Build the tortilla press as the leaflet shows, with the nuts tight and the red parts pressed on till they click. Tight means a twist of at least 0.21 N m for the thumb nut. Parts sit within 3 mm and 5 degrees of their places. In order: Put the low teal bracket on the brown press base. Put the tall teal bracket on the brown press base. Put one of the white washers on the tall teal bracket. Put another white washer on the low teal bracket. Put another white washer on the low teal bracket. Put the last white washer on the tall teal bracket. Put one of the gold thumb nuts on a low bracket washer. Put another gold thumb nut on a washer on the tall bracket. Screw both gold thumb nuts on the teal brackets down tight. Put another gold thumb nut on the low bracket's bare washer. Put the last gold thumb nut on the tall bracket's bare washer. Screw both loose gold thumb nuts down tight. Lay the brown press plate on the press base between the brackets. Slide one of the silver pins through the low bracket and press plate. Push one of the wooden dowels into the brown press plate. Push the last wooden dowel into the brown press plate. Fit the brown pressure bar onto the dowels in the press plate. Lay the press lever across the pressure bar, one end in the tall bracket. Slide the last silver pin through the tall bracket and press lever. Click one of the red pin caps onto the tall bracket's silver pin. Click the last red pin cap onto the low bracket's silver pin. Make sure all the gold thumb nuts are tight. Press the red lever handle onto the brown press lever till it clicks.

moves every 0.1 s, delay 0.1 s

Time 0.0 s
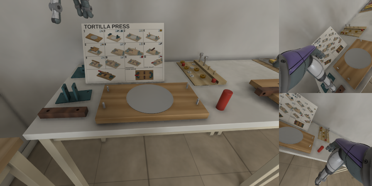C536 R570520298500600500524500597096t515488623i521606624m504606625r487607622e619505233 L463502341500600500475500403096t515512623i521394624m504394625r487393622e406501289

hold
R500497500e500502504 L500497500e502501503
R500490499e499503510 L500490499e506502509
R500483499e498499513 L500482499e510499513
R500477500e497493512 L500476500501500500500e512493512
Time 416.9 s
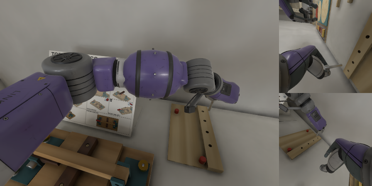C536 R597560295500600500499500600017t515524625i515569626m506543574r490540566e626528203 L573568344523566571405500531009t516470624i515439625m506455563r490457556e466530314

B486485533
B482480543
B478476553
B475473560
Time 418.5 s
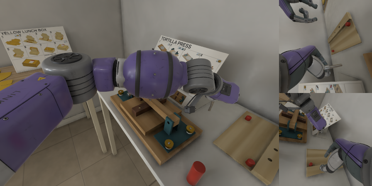C536 R597560295500600500499500600017t515524625i515569626m506543574r490540566e625528203 L573568344523566571405500531009t516470624i515439625m506455563r490457556e466530315

B491490522
B496496510
hold
hold
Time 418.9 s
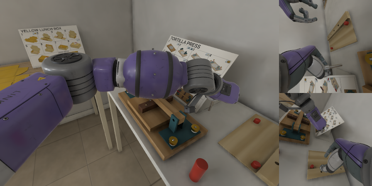C536 R597560295500600500499500600017t515524625i515569626m506543574r490540566e626528204 L573568344523566571405499531009t516470624i515439625m506455563r490457556e465530314

hold
hold
hold
hold
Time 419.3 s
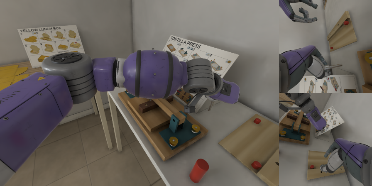C536 R597560295500600500499500600017t515524625i515569626m506543574r490540566e626528204 L573568344523566571405499531009t516470624i515439625m506455563r490457556e465530314

R506506511500499496500
R514513522500498491500t500499500i500501500
R520519533500497486500
R525523540501496481500
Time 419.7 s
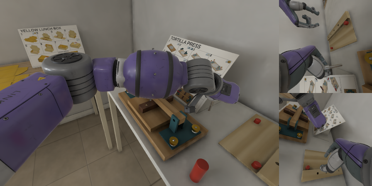C536 R601564302509600500497500600018t515524625i515570626m506543574r490540566e626529208 L573568344523566571405499531009t516470624i515439625m506455563r490457556e466530314

R527526545502495477500
R528528547502494475500
R528528546503494475500e493515535
R529528546504494475500e491514534
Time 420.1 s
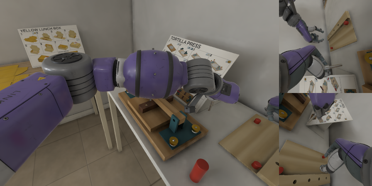C536 R614575322541591504489501599019t515523625i515570626m506544574r490540566e625536224 L573568344523566571405499531009t516470624i515439625m506455563r490457556e466530314

R529527545504495476500
R527527542504495479500
R523522536504496483500
R517517526503497488500
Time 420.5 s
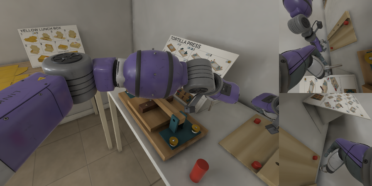C536 R627586341567573512482501598019t515523625i515570626m506544574r490540566e621543238 L573568344523566571405499531009t516470624i515439625m506455563r490457556e466530314

R509508514502498494500
hold
Lt500483495
hold
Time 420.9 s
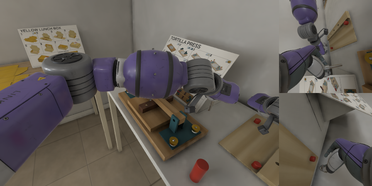C536 R631589346572567515480500598019t515523625i515570626m506544574r490540566e618547244 L573568344523566571405499531009t516470624i515439625m506455563r490457556e466530314

R500501500
R500508500500500499500
R500514500
R501516500
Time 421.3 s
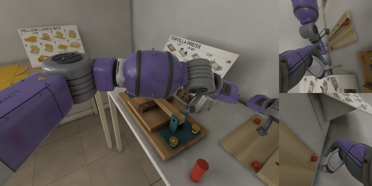C536 R631592346573567515480500598019t515523625i515570626m506544574r490540566e618547243 L573568344523566571405499531008t515470624i515439625m506455563r490457556e466530314

R501516499
R500514499
R499512500
R499510500
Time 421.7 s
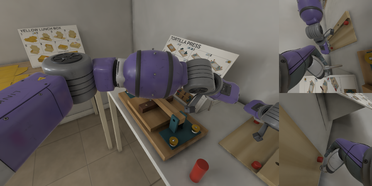C536 R631598346573567515480500598019t515523625i515570626m506544574r490540566e617550244 L573568344523566571405499531008t515470624i515439625m506455563r490457556e466530314

R500507500
hold
R500501500
hold
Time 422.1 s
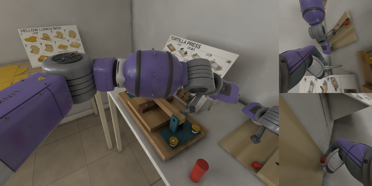C536 R631601346573567515480500598019t515523625i515570626m506544574r490540566e616552244 L573568344523566571405499531008t515470624i515439625m506455563r490457556e466530314

hold
Rt500506500i500493500
hold
Rt500506500i500493500
Rt500505500i500493500
Rt500505500i500493500
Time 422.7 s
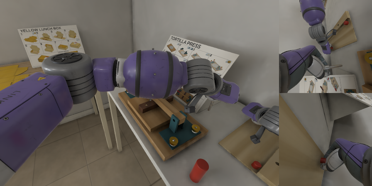C536 R631601346573567515480500598009t515529625i515563626m506544574r490540566e616552244 L573568344523566571405499531008t515470624i515439625m506455563r490457556e466530314

Rt500501499i500496499
Rt501507498i501492497r500500499
Rt501513496i502487495m500500497r500500497
Rt502518494i503485494
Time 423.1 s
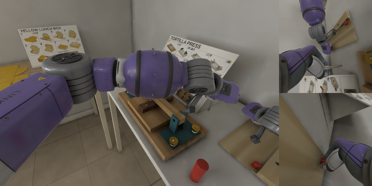C536 R631601346573567515480500598007t515529625i516560626m506544574r490540566e616552244 L573568344523566571405499531008t515470624i515439625m506455563r490457556e466530314

Rm500500497r500500497
Rt502518495m500500497r500500497
Rt502516495i502484494m500500497
Rm500500497r500500497
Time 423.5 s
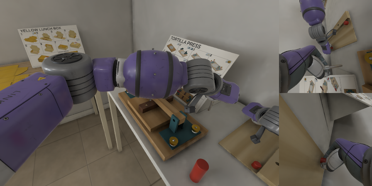C536 R631601346573567515480500598006t515531624i516560625m506544570r490540562e616552244 L573568344523566571405499531008t515470624i515439625m506455563r490457556e466530314

hold
Rm500500497r500501497
R500497500 L495495498497493502500
R500492500 L488488494493482506500
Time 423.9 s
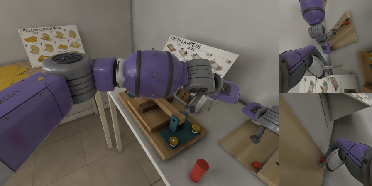C536 R631601346573567515480500598006t515531624i516560625m506544567r490541558e616552244 L572568344522567571404499530008t515470624i515439625m506455563r490457556e466530314

R500485500i503485495m500500497r500501498e503490500 L482478490489473509500
R500479499 L480469490486469509500
R500477500 L478464491485467508500t502483495
R500477500 L477464491484466507500e519467491
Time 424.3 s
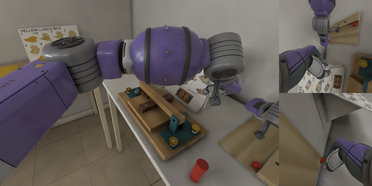C536 R631593346573567515480500598006t515531624i517560626m506544564r490542556e617548244 L563558340487579560401490491008t515470624i515439625m506455563r490457556e471522312

R500482500e502495499 L476466491483466505500e517470490
R500492500e501496500 L476469492483467503500e512477491
L474473493482467502500e507483493
L473478493482467500500e503488496
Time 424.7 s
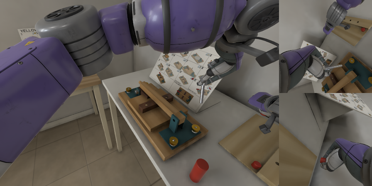C536 R631587346573567515480500598006t515531624i517560626m506544563r490542556e618546243 L552545335460588524417476449008t515470624i515439625m506455563r490457556e477510309

L473482493483466498500e497489498
L473487493483466496500e486486499
L472493493484467494500e477484501
L471497494484467493500e471495505
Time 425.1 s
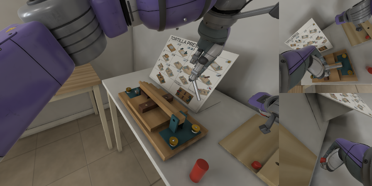C536 R631588346573567515480500598006t515531624i517560626m506544563r490542556e618545243 L540538330464591480449462423008t515470624i515439625m506455563r490457556e475504308

L472502494485468491500e465510509
L473508493487467489500
L474513493488467488500
L475517493489467487500
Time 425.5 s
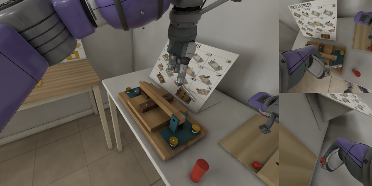C536 R631588346573567515480500598006t515531624i517560626m506544563r490542556e618545243 L529540326495587450483450415008t515470624i515439625m506455563r490457556e459506311

L476524493490467486500
L478529492492468485500
L480535492494467484500e445530490
Rt503516495i501484494m500501499r500501500 L482542493495467483500e445530484
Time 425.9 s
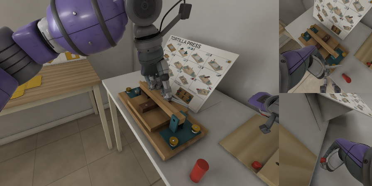C536 R631588346573567515480500598006t515531624i517560626m506544563r490542556e618545243 L520553322546574450515438423008t515470624i515439625m506455563r490457556e430522310

L485550494497467483500
L489555494499469484500
L493552494500473486500
L497544496500480489500
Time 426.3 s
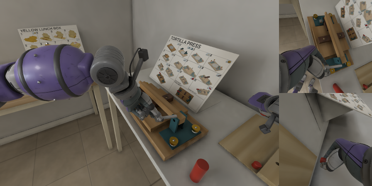C536 R631588346573567515480500598006t517531624i516560625m506545562r490543556e618545243 L516573321576559474531432434008t515470624i515439625m506455563r490457556e415533303

L499530498501487494500
L499513499501494498500
hold
hold
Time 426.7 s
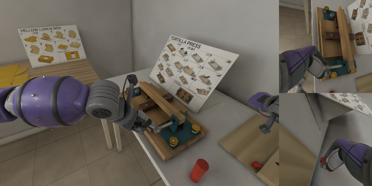C536 R631588346573567515480500598006t517531624i516560625m506545562r490543556e618545243 L516583320584552488535429439008t515470624i515438625m506455563r490457556e411542299

hold
L503498503501500498500
L505496504501499496500
L504498503
Rt500516495 L503501502
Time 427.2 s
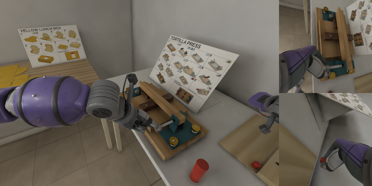C536 R631588346573567515480500598006t517531624i516560625m506545562r490543556e618545243 L517582321586550489534429438008t515470624i515438625m506455563r490457556e411542299

L503502501
L503502501
L503501501
L503500501
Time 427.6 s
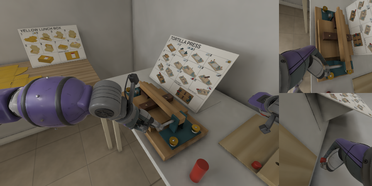C536 R631588346573567515480500598006t516531624i516560625m506545562r490543556e618545243 L518583322586550489533429438008t515470624i515438625m506455563r490457556e412543300

L502500501
hold
hold
L501500501
L503500502e502498502
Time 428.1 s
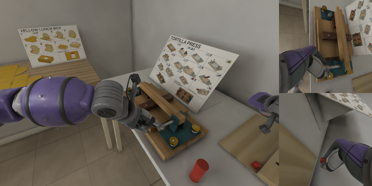C536 R631588346573567515480500598006t516531624i516560625m506545562r490543556e618545243 L519583322586550489533429438008t515470624i515438625m506455563r490457556e413543300

L504499502e504497503
L504499502e504498503
L503500502
L502500501
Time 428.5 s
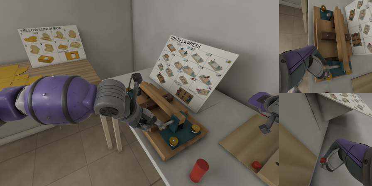C536 R631588346573567515480500598006t516531624i516560625m506545562r490543556e618545243 L521583323586550489533429438008t515470624i515438625m506455563r490457556e415543302

hold
hold
L504500502
L507500504
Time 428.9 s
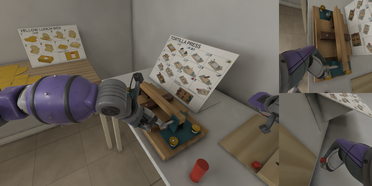C536 R631587346573567515480500598006t516531624i516560625m506545562r490543556e618545243 L521583324586550489533429438008t515470624i515438625m506455563r490457556e415543302

L509500506
L510499506
L510499505
L509500504
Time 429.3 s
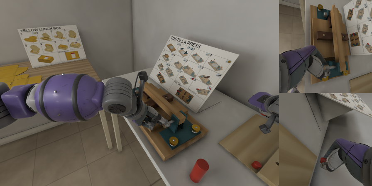C536 R631587346573567515480500598006t516531624i516560625m506545562r490543556e618545243 L526582326586550489533429438008t515470624i515438625m506455563r490457556e420543304

L508500505
L508500505t503483495i503515495
L507500504
L506500503
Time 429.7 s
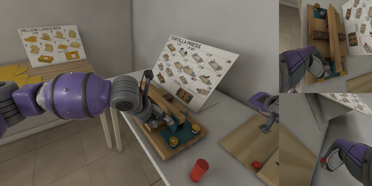C536 R631587346573567515480500598006t516531624i516560625m506545562r490543556e618545243 L529583328586550489533429438008t515470624i516438625m506455563r490457556e422544306

L505499503
L503499502
hold
L502500502
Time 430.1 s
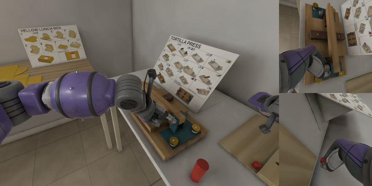C536 R631587346573567515480500598006t516531624i516560625m506545562r490543556e618545243 L531583329586550489534429438008t516469624i516438625m506455563r490457556e424544307

hold
hold
Lt501491498i501508498
Lt499500500i500501500
Lt500501500i500499500
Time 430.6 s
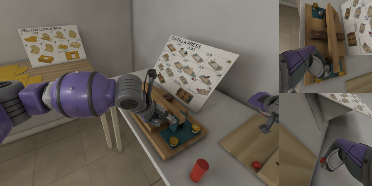C536 R631587346573567515480500598006t516531624i516560625m506545562r490543556e618545243 L531583329586550489534429438009t516470624i516438625m506455563r490457556e425544307

L502500501t500501500i500498500
Lt500501499i500497500
Lt500502499i500496500
Lt500504500i500492501m500502503r500501504
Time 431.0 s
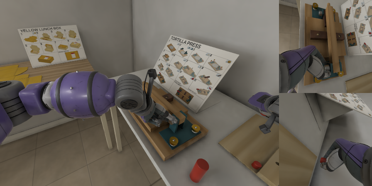C536 R631587346573567515480500598006t516531624i516560625m506545562r490543556e618545243 L531582329586550489534429438012t515473624i515438625m506455563r490457556e425544307

Rt500516495 Li500491500m500501504r500503506
Lt500501501i500491501m500501507r500502508
Li500492501
Lm500500503r500500504
